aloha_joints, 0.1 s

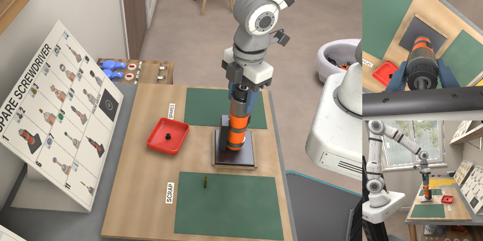R joints -45 9 123 0 48 164, 343 280 189, 0 0 -100, -87 50 0, 48. Torso joints 450. Camera 201 911 734, 31 -65 -70, -90 -43 1
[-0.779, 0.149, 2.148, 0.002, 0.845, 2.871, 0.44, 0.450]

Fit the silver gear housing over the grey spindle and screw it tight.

[-0.777, 0.147, 2.150, 0.002, 0.844, 2.912, 0.54, 0.450]
